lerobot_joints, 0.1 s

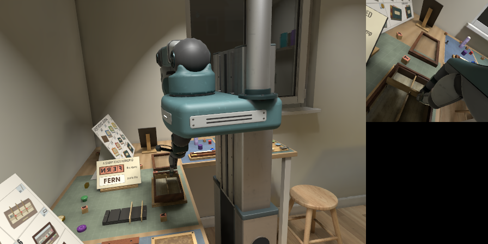R joints 86 79 135 -72 20, 106 -292 56, 21 -3 -98, -20 -98 -1, 0, tips 16 38 125, 17 50 125, 6 45 63. Torso joints 881. Base. Camera 212 660 503, -17 -96 -21, -98 19 -5
{"j1.pos": 86.1, "j2.pos": 79.0, "j3.pos": 135.2, "j4.pos": -72.1, "j5.pos": 19.7, "grip.pos": 0, "thumb_x.pos": 16.1, "thumb_y.pos": 37.6, "thumb_z.pos": 124.6, "index_x.pos": 17.0, "index_y.pos": 50.3, "index_z.pos": 125.2, "middle_x.pos": 6.5, "middle_y.pos": 44.7, "middle_z.pos": 62.6, "t1.pos": 881.3, "forward.pos": 0.0, "left.pos": 0.0, "turn_left.pos": 0.0}

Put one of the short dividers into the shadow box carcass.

{"j1.pos": 86.1, "j2.pos": 80.8, "j3.pos": 133.5, "j4.pos": -72.2, "j5.pos": 19.7, "grip.pos": 0, "thumb_x.pos": 17.7, "thumb_y.pos": 50.3, "thumb_z.pos": 120.6, "index_x.pos": 17.8, "index_y.pos": 45.0, "index_z.pos": 123.1, "middle_x.pos": 6.5, "middle_y.pos": 44.8, "middle_z.pos": 62.7, "t1.pos": 881.3, "forward.pos": 0.0, "left.pos": 0.0, "turn_left.pos": 0.0}
